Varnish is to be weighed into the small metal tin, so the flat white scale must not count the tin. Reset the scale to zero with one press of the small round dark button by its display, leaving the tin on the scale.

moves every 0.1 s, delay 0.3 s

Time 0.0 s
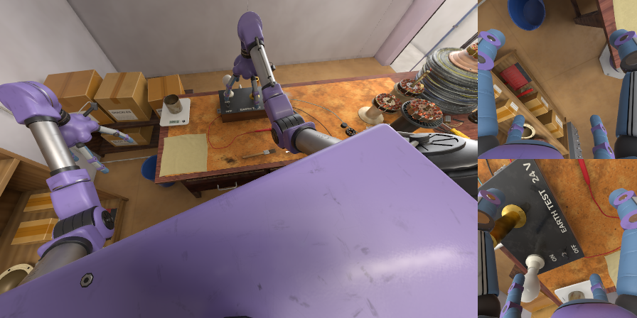C562 R510640420500600500409500457195t500390679i609500679m500609679r391500679 L355646338500600500591500542195t500610679i610500679m500390679r390500679

hold
Rt500509504i495500502m500495502r505500502
Rt500544512i477502509m500477509r523501509
Rt500583508i450504512m499450512r550502512
Rt500608487i440505509m499440509r560503509
Rt500591472i445503502m499445502r554503503
Rt500552475i467502499m500467499
Rt500519487i492501500m500493500r509501500
Rt500506495i498500499m500499499r501500499
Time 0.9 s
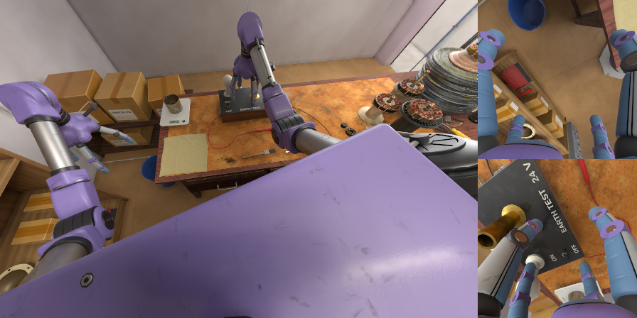C562 R510640420500600500409500458075t500472689i567504691m499567691r433502691 L355646338500600500591500542195t500610679i610500679m500390679r390500679

Rt500495503i492498490m500493490r507499490
Rt500488508i490496468m501487469r513497469
Rt500482512i496495450m501496450r504497449
Rt500487509i505497457m501503456r495498456
Rt500489508i510499474m501496467r489499473
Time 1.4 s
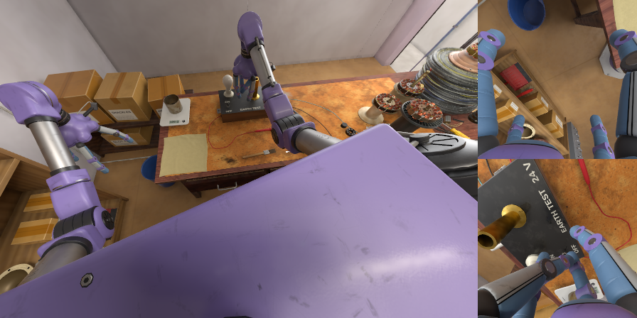C562 R510640420500600500409500458000t500524664i535505688m499536688r464503689 L355646338500600500591500542195t500610679i610500679m500390679r390500679

Rt500491505i507500494m500504492
Ri504500496m500504496r496500496
Rm500504496
R494497498502501501500
R484491494505503504500
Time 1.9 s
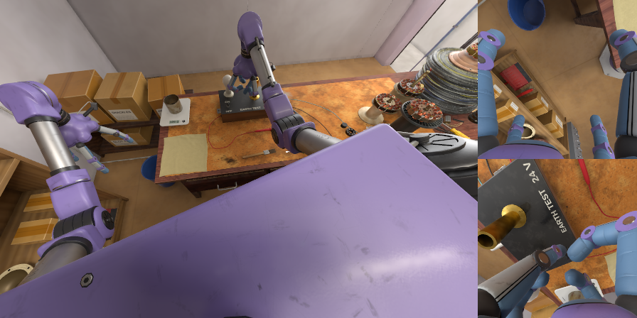C562 R510640420500600500409500458005t500506675i533500635m500531636r467500634 L355646338500600500591500542195t500610679i610500679m500390679r390500679

R471487490507506507500
R461486487507509509500
R452493488504510509500
R449502491500510509500
R448511494497509508500
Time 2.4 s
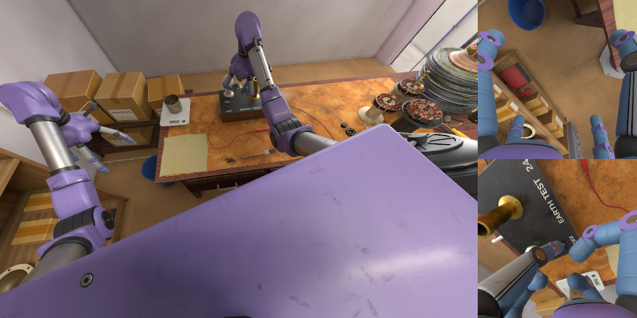C562 R503637418495600506408497462014t500500679i534500632m500534632r466500632 L355646338500600500591500542195t500610679i610500679m500390679r390500679

R449515496496508506500
R449517497496508505500
R450518497496508505500
R450519496497508505500
R450518496498509506500
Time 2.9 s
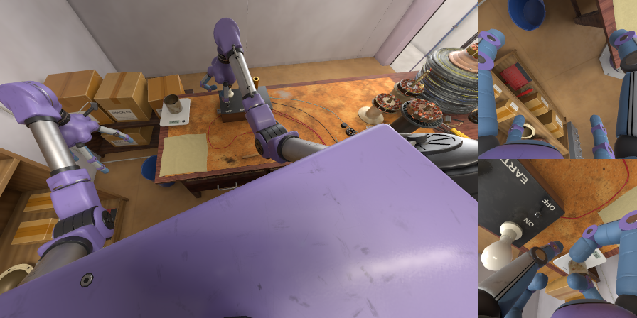C562 R476639413482598508404484479014t500500679i534500632m500534632r466500632 L355646338500600500591500542195t500610679i610500679m500390679r390500679

R450519495499510506500
R451521496499510506500
R453525495499509506500
R455528495500509506500
R458529494501510506500
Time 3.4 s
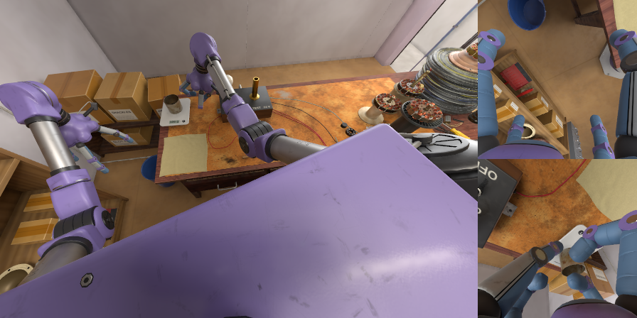C562 R446649411474596506404474498014t500500679i534500632m500535632r466500632 L355646338500600500591500542195t500610679i610500679m500390679r390500679

R462530494501510506500
R469526495501508505500
R478521497502506504500
R487513498502504503500
R495507499
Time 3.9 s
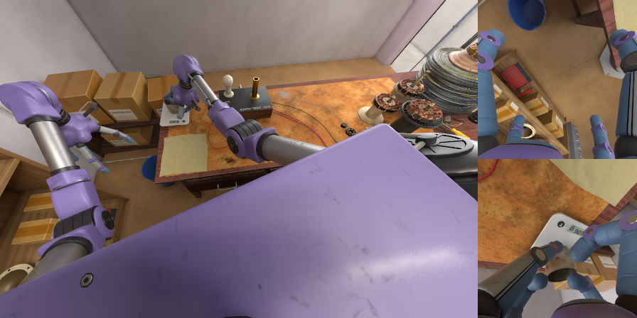C562 R425663408466594510407465513014t500500679i534500632m500535632r466500632 L355646338500600500591500542195t500610679i610500679m500390679r390500679

hold
hold
hold
R501501500
R501503501
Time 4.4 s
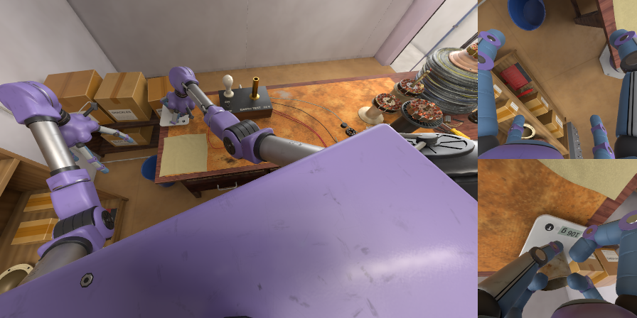C562 R418669407464592514410462518014t500500679i534500632m500535632r466500632 L355646338500600500591500542195t500610679i610500679m500390679r390500679

R501505502
R501506502
R501505501
R500505501
R500505501
R501506501
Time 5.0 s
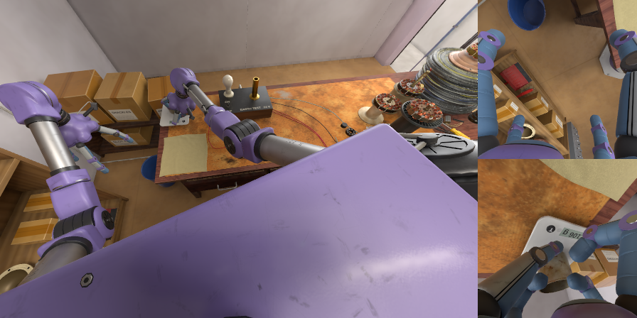C562 R419671408464592514410462518014t500500679i534500632m500535632r466500632 L355646338500600500591500542195t500610679i610500679m500390679r390500679

R501505501
R500505501
R500505501
R501505501
R501505501
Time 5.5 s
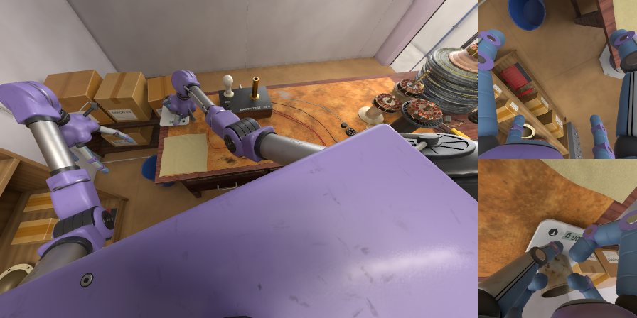C562 R419674409463592514410461518014t500500679i534500632m500535632r466500632 L355646338500600500591500542195t500610679i610500679m500390679r390500679

R500505501
R500505500
R500506500
R500506500
R500505500
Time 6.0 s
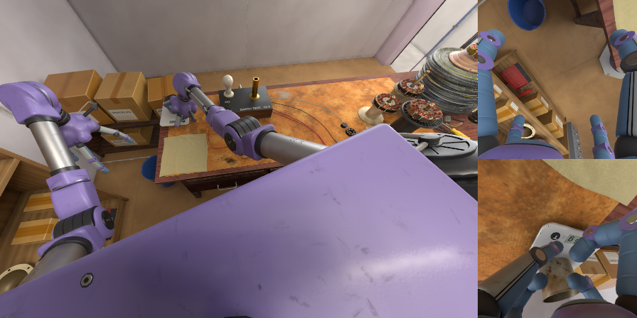C562 R419676409463592514410461518014t500500679i534500632m500535632r466500632 L355646338500600500591500542195t500610679i610500679m500390679r390500679

R500505500
R500506500
R500506500
R500507499t500498501
R499507499t500496502
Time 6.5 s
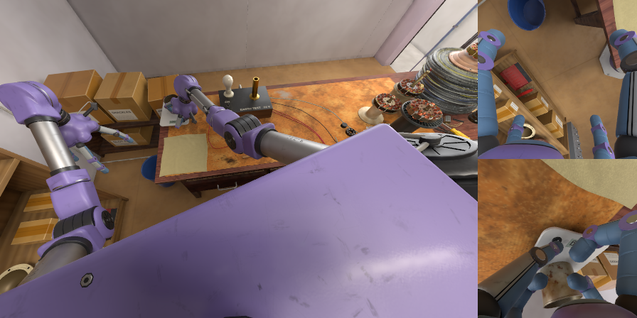C562 R419679409463592514410461518013t500501678i534500632m500535632r466500632 L355646338500600500591500542195t500610679i610500679m500390679r390500679

R500500500t500494503
Rt500492505
Rt500492505
R500502499t500493504
hold
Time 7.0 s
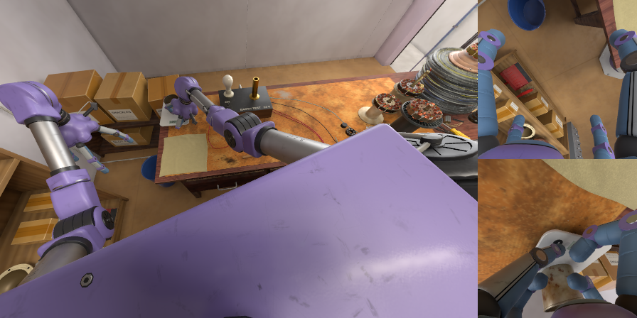C562 R419680409463592514410461518011t500504676i534500632m500535632r466500632 L355646338500600500591500542195t500610679i610500679m500390679r390500679

hold
R501491498499500500500t500493503
R501477498t500492504
R500465499t500496502
R499457500t500503499
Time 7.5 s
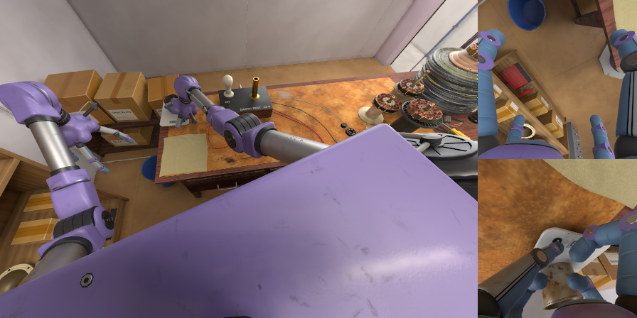C562 R419679409463592514410461518013t500501678i534500632m500535632r466500632 L355646338500600500591500542195t500610679i610500679m500390679r390500679

R500453500t500505497
R500453500
R500461500
R500471500
R500485500
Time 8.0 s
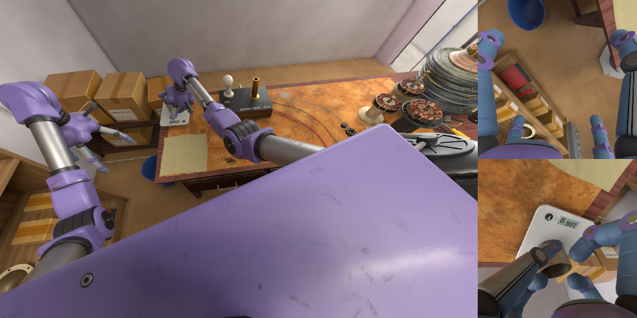C562 R419656409463592513410461519015t500500679i534500632m500535632r466500632 L355646338500600500591500542195t500610679i610500679m500390679r390500679

hold
R500500500
hold
Rm500500501
Rt500484507i504500513m500504514r496500513
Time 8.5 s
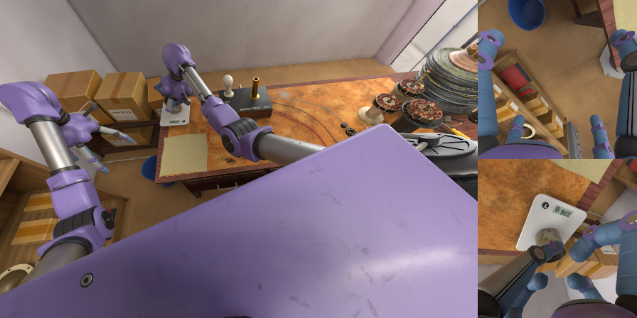C562 R419649409463592513410461519015t500500679i534500632m500535632r466500632 L355646338500600500591500542195t500610679i610500679m500390679r390500679

Rt500448513i524500537m500524537r476500537
Rt500420508i555500545m500555545r445500545
Rt500414494i568500530m500568530r432499530
Rt500444489
Rt500470490i525499499m500525499r475500499
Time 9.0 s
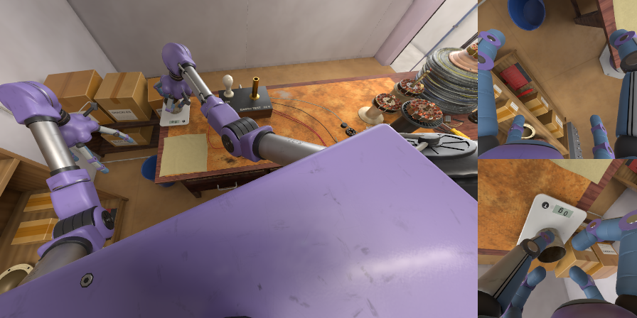C562 R419648409463592513410461519062t500466690i547500659m500547659r453501659 L355646338500600500591500542195t500610679i610500679m500390679r390500679

Rr492500499
hold
Rt500497499i501500500
Rt500499499
hold
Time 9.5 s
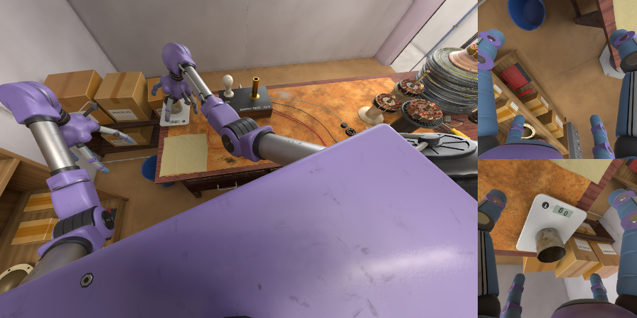C562 R419648409463592513410461519195t500391679i609500679m500610679r390500679 L355646338500600500591500542195t500610679i610500679m500390679r390500679

Rt500501500
hold
hold
hold
hold
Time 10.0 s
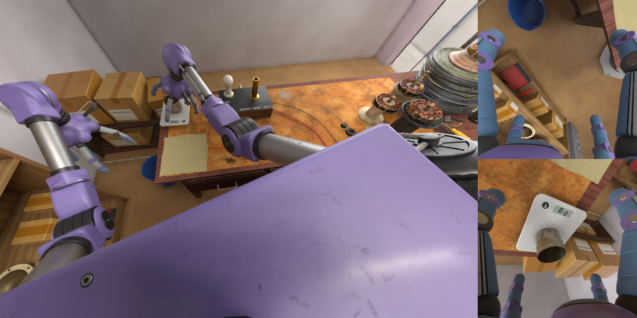C562 R419648409463592513410461519195t500390679i610500679m500610679r390500679 L355646338500600500591500542195t500610679i610500679m500390679r390500679

hold
hold
hold
hold
hold
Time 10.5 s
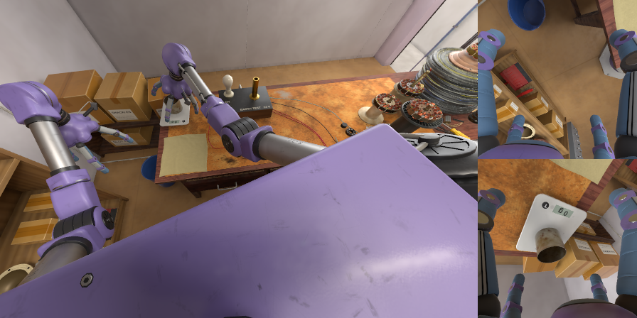C562 R419648409463592513410461519195t500390679i610500679m500610679r390500679 L355646338500600500591500542195t500610679i610500679m500390679r390500679

done
